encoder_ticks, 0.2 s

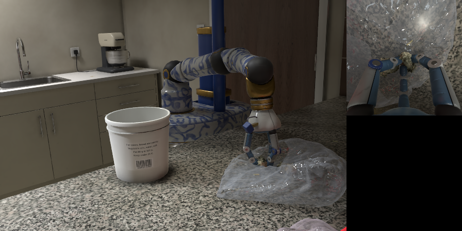R joints 89 -76 112 38 67 81 161, 247 649 29, 2 13 -99, -25 -96 -13, 17, tips 0 -13 145, 18 10 146, -14 6 145. Torso joints 524. Camera 962 1215 404, -57 -78 -25, -80 60 -5
3059,1187,3327,2485,2806,2972,3875,17,0,-13,145,18,10,146,-14,6,145,524

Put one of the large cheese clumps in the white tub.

3017,1227,3314,2566,2807,2932,3815,2,0,-10,144,10,5,143,-8,5,143,524
